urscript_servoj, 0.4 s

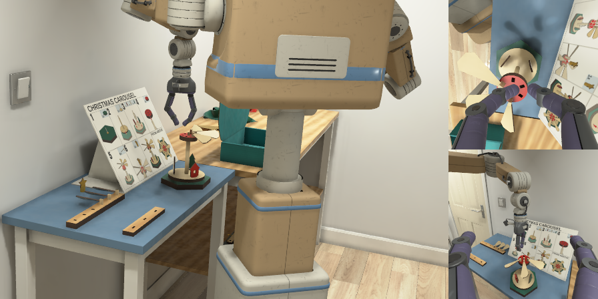R joints 31 38 -14 104 -65 26 139, 400 -113 1252, 12 99 -7, 99 -12 -2, 126, tips 0 -74 146, 0 74 147. L joints 92 18 -112 83 -66 4 42, 426 178 1016, 2 -4 -100, 41 91 -3, 10, tips 0 14 146, 0 -13 146. Torso joints 681. Base. Camera -1459 659 1467, 91 -31 -27, -30 -95 7
servoj([0.5425, 0.6579, -0.2403, 1.8124, -1.1335, 0.4454, 2.4309]) # right
rq_move(0) # right
set_thumb([0.000, -0.074, 0.146]) # right
set_index([0.000, 0.074, 0.147]) # right
servoj([1.6026, 0.3094, -1.9526, 1.4513, -1.1602, 0.0707, 0.7263]) # left
rq_move(234) # left
set_thumb([0.000, 0.014, 0.146]) # left
set_index([0.000, -0.013, 0.146]) # left
set_torso([0.681])
set_base([0.000, 0.000, 0.0000])

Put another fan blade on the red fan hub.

servoj([0.5431, 0.6588, -0.2403, 1.8106, -1.1339, 0.4464, 2.4302]) # right
servoj([1.5409, 0.5699, -1.9214, 1.7280, -1.1723, -0.0846, 1.0189]) # left
rq_move(232) # left
set_index([0.000, -0.013, 0.147]) # left
set_base([0.000, 0.000, -0.0005])
